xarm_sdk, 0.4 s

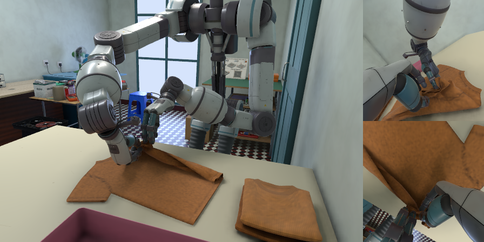R 589 -34 876, -94 -24 -24, 23 5 -97, 0, tips 22 51 152, 30 70 154, 6 69 153. L 554 0 903, 40 12 -91, -87 -26 -41, 26, tips 21 -35 153, 30 -82 155, 6 -81 154. Base. Camera 1207 520 1245, -82 -49 -31, -52 85 3
right.set_servo_cartesian([589.3, -33.9, 876.3, -103.7, 0.6, 104.2])
right.set_gripper_position(0)
right.move_thumb(22.0, 50.8, 151.6)
right.move_index(30.0, 70.1, 154.1)
right.move_middle(5.8, 68.5, 152.8)
left.set_servo_cartesian([554.0, -0.3, 903.2, -155.6, 0.0, -73.3])
left.set_gripper_position(188)
left.move_thumb(21.2, -34.8, 152.9)
left.move_index(30.0, -81.5, 154.6)
left.move_middle(5.7, -81.5, 154.3)
base.move(0.0, 0.0, 0.0)

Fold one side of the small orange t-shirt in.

right.set_servo_cartesian([589.3, -33.9, 876.1, -103.7, 0.6, 104.2])
right.move_thumb(23.1, 61.3, 147.9)
right.move_index(29.2, 61.5, 151.0)
right.move_middle(5.9, 66.1, 151.8)
left.set_servo_cartesian([557.2, 0.1, 895.2, -155.6, 0.0, -73.8])
left.set_gripper_position(186)
left.move_thumb(21.2, -35.2, 152.6)
left.move_index(30.0, -80.9, 153.9)
left.move_middle(5.7, -81.2, 154.3)
